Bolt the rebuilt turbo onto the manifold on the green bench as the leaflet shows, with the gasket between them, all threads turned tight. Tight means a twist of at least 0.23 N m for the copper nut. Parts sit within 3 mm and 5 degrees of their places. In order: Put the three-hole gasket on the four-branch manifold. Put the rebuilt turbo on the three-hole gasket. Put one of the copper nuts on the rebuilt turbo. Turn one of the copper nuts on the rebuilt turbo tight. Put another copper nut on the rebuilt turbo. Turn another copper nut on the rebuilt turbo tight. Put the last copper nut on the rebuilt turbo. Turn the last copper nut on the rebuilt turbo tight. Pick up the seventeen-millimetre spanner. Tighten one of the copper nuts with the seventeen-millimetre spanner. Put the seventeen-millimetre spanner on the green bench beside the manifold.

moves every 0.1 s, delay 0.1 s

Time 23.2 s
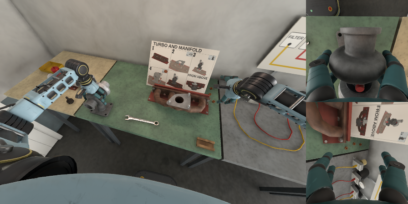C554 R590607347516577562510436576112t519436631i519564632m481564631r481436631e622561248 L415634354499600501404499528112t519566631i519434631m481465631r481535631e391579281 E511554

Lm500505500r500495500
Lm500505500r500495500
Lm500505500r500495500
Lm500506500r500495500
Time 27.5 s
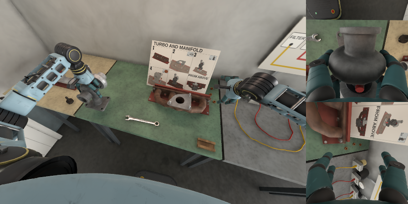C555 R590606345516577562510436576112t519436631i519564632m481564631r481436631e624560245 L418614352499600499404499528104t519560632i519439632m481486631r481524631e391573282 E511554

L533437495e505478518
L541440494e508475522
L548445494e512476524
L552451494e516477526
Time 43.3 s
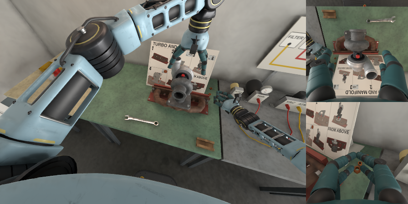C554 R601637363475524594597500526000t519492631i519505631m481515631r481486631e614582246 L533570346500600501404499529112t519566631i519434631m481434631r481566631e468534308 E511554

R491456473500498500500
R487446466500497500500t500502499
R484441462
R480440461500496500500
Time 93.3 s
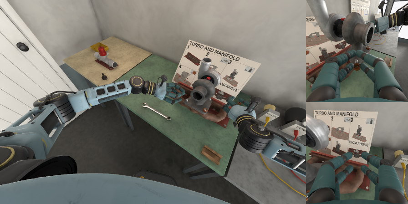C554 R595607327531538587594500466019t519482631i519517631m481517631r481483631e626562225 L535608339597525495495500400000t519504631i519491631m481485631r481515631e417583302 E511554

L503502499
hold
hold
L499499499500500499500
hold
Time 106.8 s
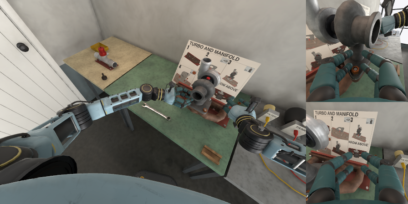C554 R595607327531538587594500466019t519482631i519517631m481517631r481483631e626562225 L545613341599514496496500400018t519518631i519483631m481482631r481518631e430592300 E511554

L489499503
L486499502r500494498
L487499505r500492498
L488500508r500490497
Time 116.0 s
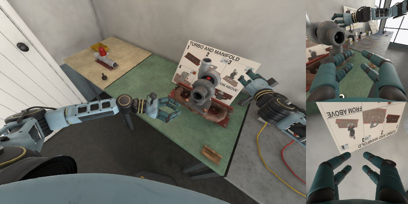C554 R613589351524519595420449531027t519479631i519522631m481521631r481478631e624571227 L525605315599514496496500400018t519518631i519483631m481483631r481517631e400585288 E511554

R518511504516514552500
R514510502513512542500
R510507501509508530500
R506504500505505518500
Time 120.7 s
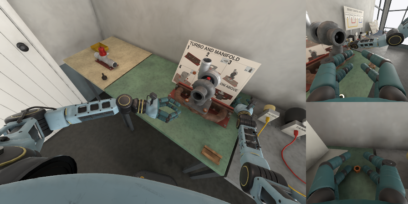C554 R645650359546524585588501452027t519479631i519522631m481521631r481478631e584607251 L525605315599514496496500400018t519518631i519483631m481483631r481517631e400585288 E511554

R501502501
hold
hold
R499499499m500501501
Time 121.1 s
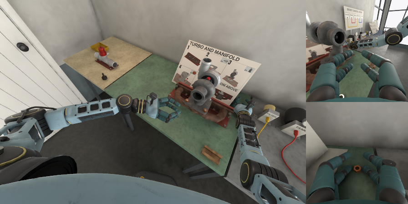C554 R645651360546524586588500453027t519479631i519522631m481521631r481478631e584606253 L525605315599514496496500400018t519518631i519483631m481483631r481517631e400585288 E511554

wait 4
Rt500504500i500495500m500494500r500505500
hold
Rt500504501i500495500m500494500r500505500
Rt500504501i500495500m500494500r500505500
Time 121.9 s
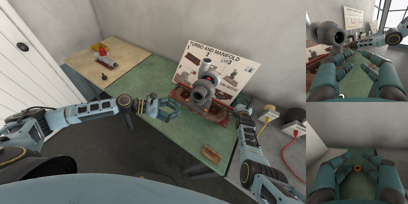C554 R645651360546524585588500453020t519482631i519518631m481517632r481482631e584606253 L525605315599514496496500400018t519518631i519483631m481483631r481517631e400585288 E511554

Rt500505500i500495500m500494500r500505500
Rt500506500i500495500m500496500r500503500
Rt500506500i500495500m500499499r500500499
Rt500505500i500495500
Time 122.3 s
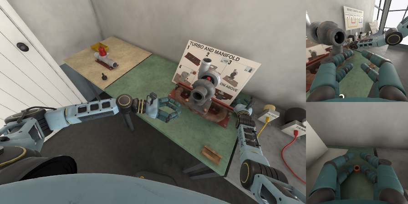C554 R645651360546524586588500453008t519488631i519512631m481515632r481484632e584606253 L525605315599514496496500400018t519518631i519483631m481483631r481517631e400585288 E511554

Rt500506500i500495500
Rt500505500i500495500r500501500
Rt500502500i500497500m500498500
Rt500503498i500495498m500493498r500506498
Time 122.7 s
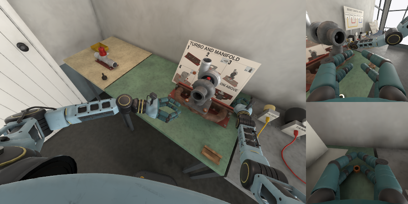C554 R645651360546524586588500453000t519494632i519508631m481515632r481483631e584606253 L525605315599514496496500400018t519518631i519483631m481483631r481517631e400585288 E511554

Ri500496498
Rr500505498
Rt500502499i500497498
hold
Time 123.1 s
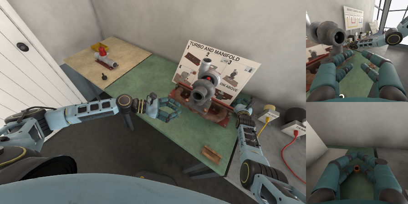C554 R645651360546524586588500453000t519494631i519507631m481514632r481484631e584606253 L525605315599514496496500400018t519518631i519483631m481483631r481517631e400585288 E511554

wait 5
R499498499
R499495499
R499489497
R499482495
R500474492
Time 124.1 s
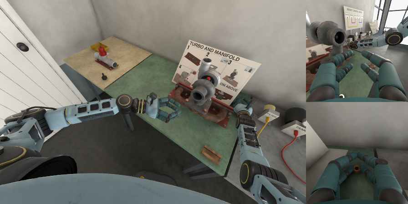C554 R645649360546524585588500453000t519494631i519507631m481514632r481484631e584608250 L525605315599514496496500400018t519518631i519483631m481483631r481517631e400585288 E511554

R500469490
R499472491
R499479493
R499488496
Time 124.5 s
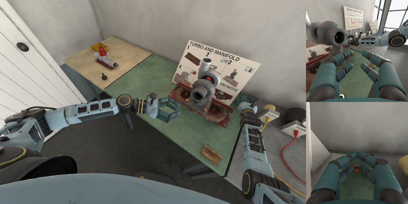C554 R645640357546524585588500453000t519494631i519507631m481514632r481484631e584610244 L525605315599514496496500400018t519518631i519483631m481483631r481517631e400585288 E511554

hold
hold
hold
R500491495498500502500e508499493
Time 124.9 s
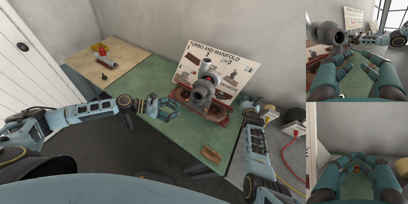C554 R645638357546524585588500453000t519494631i519507631m481514632r481484631e585610243 L525605315599514496496500400018t519518631i519483631m481483631r481517631e400585288 E511554

R500482490496500504500e514498485
R496467481491499508500e528493470
R489454474488495513500e541485462
R475447471486488515500e551474457
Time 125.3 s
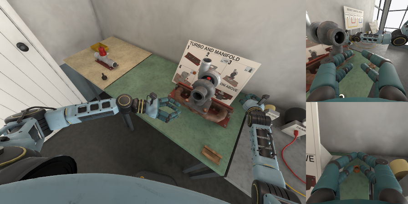C554 R645630352543534584588503453000t519494631i519507631m481514632r481484631e592609235 L525605315599514496496500400018t519518631i519483631m481483631r481517631e400585288 E511554

R461446471487481516500e554465458
R448452472490473514500
R440459473493467512500
R435468472498463509500
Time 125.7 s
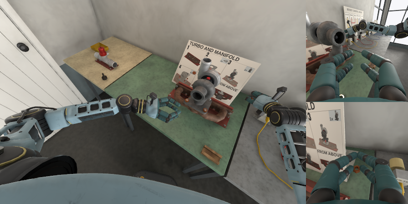C554 R630614343517549586596513474000t519494631i519507631m481514631r481484631e607598221 L525605315599514496496500400018t519518631i519483631m481483631r481517631e400585288 E511554

R432474471503460507500e524466466
R432481468508459504500e509482468
R434486465512459502500e494499473
R436491461516459499500e481515475
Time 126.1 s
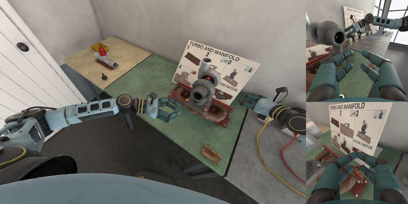C554 R607608333476545586597518518000t519494631i519507631m481514631r481484631e612590210 L525604315599514496496500400018t519518631i519483631m481483631r481517631e400585288 E511554

R439494458519460498500e472524479
R445497457520463497500
R454499461520467497500
R467500477516474497500
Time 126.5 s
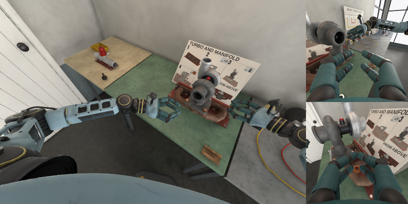C554 R589607320443530576581507558000t519494631i519507631m481514631r481484631e603597203 L525605315599514496496500400018t519518631i519483631m481483631r481517631e400585288 E511554

R479501496510479499500
R488502517506482499500
R494502530503483500500
R497503535501484500500
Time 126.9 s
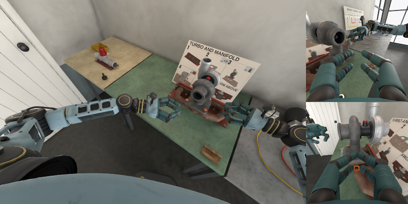C554 R583608322427524564566500575000t519494631i519507631m481514631r481484631e604600213 L525605315599514496496500400018t519518631i519483631m481483631r481517631e400585288 E511554

R498502535500486500500
R498501532500488499500
R498501529500489499500
R498500523500492499500
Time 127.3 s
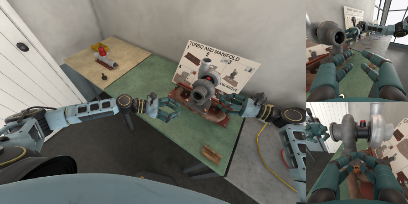C554 R582609332418524552554500584000t519494631i519507631m481514631r481484631e605599230 L525605315599514496496500400018t519518631i519483631m481483631r481517631e400585288 E511554

R498500517500494499500
hold
hold
R499499500
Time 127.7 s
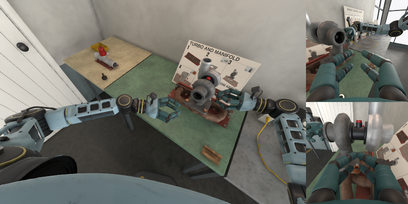C554 R582609337415524547549500587000t519494631i519507631m481514631r481484631e605598238 L525605315599514496496500400018t519518631i519483631m481483631r481517631e400585288 E511554

hold
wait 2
R498500500
R496500501
R492501504
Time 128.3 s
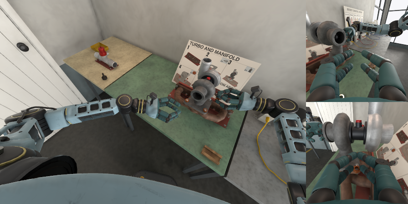C554 R581609337415524548549500587000t519494631i519507631m481514631r481484631e605598238 L525605315599514496496500400018t519518631i519483631m481483631r481517631e400585288 E511554

R488502506
R485503508
R485504508
R488504506
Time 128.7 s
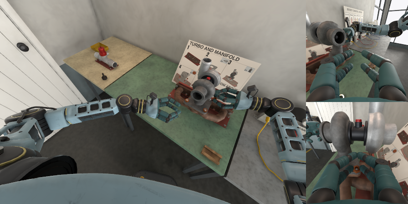C554 R578610339415524548549500587000t519494631i519507631m481514631r481484631e603599240 L525605315599514496496500400018t519518631i519483631m481483631r481517631e400585288 E511554

R492504503
R496505501
R498505500
R499504499
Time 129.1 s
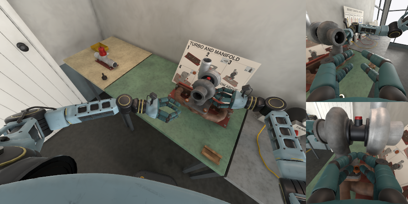C554 R576612341415524548549500587000t519494631i519507631m481514631r481484631e602600241 L525605315599514496496500400018t519518631i519483631m481483631r481517631e400585288 E511554

R500503499
hold
hold
hold
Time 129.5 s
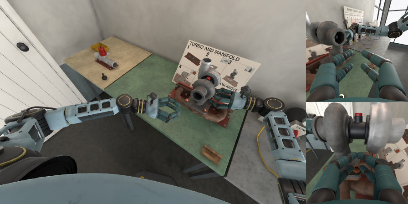C554 R576613341415524548549500587000t519494631i519507631m481514631r481484631e602600241 L525605315599514496496500400018t519518631i519483631m481483631r481517631e400585288 E511554

Rt500501499i500498499m500495498r500504499
Rt500496500i500503500m500499499r500502500
Rt500491500i500508500m500502499r500499500
Rt500490501i500509501m500503500
R499499499m500503500
hold
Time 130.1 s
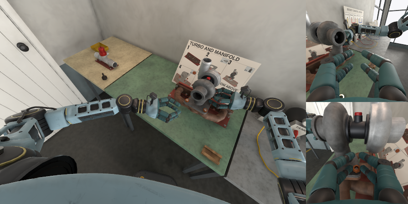C554 R576613341416524548549500587013t519485631i519514631m481516631r481482631e602600241 L525605315599514496496500400018t519518631i519483631m481483631r481517631e400585288 E511554

Ri500502500
hold
R500499499
R502500498502500503500
R506501495504500507500
R510503491508500514500
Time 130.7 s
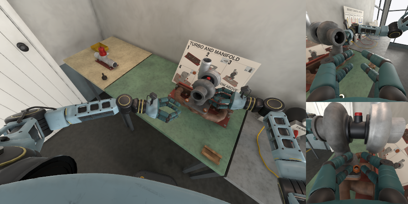C554 R576613341415523548549500587018t519483631i519517631m481517631r481482631e602600241 L525605315599514496496500400018t519518631i519483631m481483631r481517631e400585288 E511554

R514503494509500515500
R516502503507500512500
R510500508
R497500505501500502500
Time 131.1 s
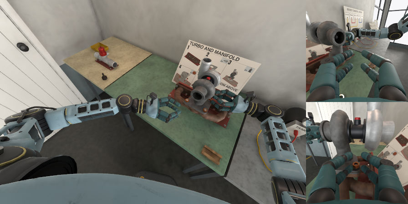C554 R581613340413506549549500587018t519483632i519517631m481517631r481482631e598602244 L525605315599514496496500400018t519518631i519483631m481483631r481517631e400585288 E511554

R487499501
R482499501
R482499506
R485499512
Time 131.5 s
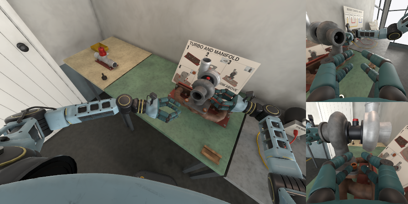C554 R578613341413505549549500587018t519483632i519517631m481517631r481481631e597603244 L525604315599514496496500400018t519518631i519483631m481483631r481517631e400585288 E511554

R487499506r500503500
R487500489r500505500
R490500479r500506500e503506475
R498499481r500502500
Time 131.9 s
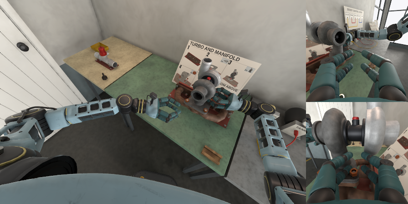C554 R574614341413505549549500587018t519483632i519517631m481517631r481482631e597604240 L525605315599514496496500400018t519518631i519483631m481483631r481517631e401585287 E511554

R505498489
R509499493m500495499r500499500
R508499491m500492498
R505499488m500491498
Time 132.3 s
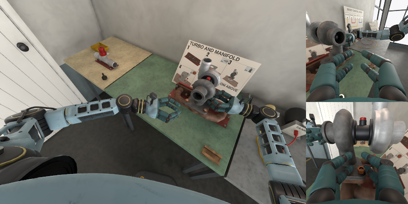C554 R575613338413505549549500587018t519483631i519517631m481524633r481483632e598604238 L525605315599514496496500400018t519518631i519483631m481483631r481517631e400585287 E511554

R505500487m500489497
R509500490m500487497
R513499501m500484496
R516499516m500484495
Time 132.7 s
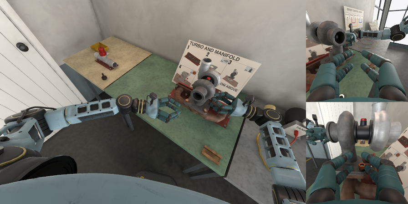C554 R577613335413505549549500587018t519483631i519517631m481522632r481483632e599603237 L525605315599514496496500400018t519518631i519483631m481483631r481517631e400585287 E511554

R510499523
R499499516m500502501
R488500507m500506502
R483499502
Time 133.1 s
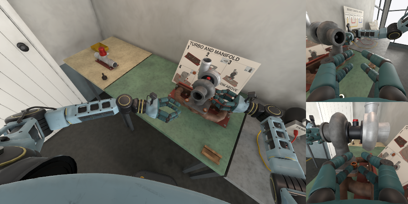C554 R580613341413505549549500587018t519483632i519517631m481512629r481482631e599602243 L525605315599514496496500400018t519518631i519483631m481483631r481517631e400585288 E511554

R482499506m500504501r500501500
R485499512
R487499506r500503499
R487500489
